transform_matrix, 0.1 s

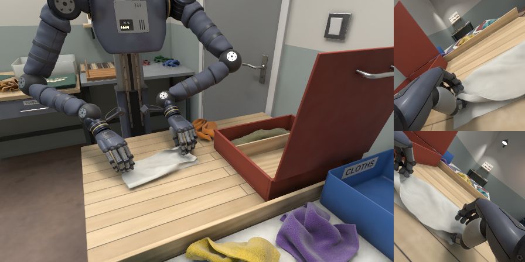R 465 -133 825, 31 19 -93, 89 29 36, 28, tips 15 25 124, 21 68 126, 4 68 125, -13 68 121, -28 70 109. L 451 69 826, 37 -1 -93, -92 -16 -36, 19, tips 16 -32 124, 21 -65 125, 4 -66 124, -12 -62 122, -27 -64 109. Base. Camera 1165 -195 1304, -81 37 -46, 41 91 1
right matrix: -0.337 0.889 0.309 0.465 0.938 0.288 0.193 -0.133 0.083 0.355 -0.931 0.825; gripper: 0.028; thumb: 0.015 0.025 0.124; index: 0.021 0.068 0.126; middle: 0.004 0.068 0.125; ring: -0.013 0.068 0.121; little: -0.028 0.070 0.109
left matrix: 0.149 -0.918 0.369 0.451 -0.987 -0.162 -0.006 0.069 0.065 -0.363 -0.929 0.826; gripper: 0.019; thumb: 0.016 -0.032 0.124; index: 0.021 -0.065 0.125; middle: 0.004 -0.066 0.124; ring: -0.012 -0.062 0.122; little: -0.027 -0.064 0.109
base: 0.000 0.000 0.000

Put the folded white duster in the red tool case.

right matrix: -0.337 0.889 0.310 0.462 0.938 0.288 0.193 -0.133 0.083 0.355 -0.931 0.827; little: -0.028 0.071 0.109
left matrix: 0.148 -0.918 0.369 0.448 -0.987 -0.162 -0.006 0.069 0.065 -0.363 -0.929 0.827; gripper: 0.020; thumb: 0.015 -0.031 0.124; middle: 0.004 -0.067 0.124; ring: -0.012 -0.061 0.122; little: -0.028 -0.063 0.109
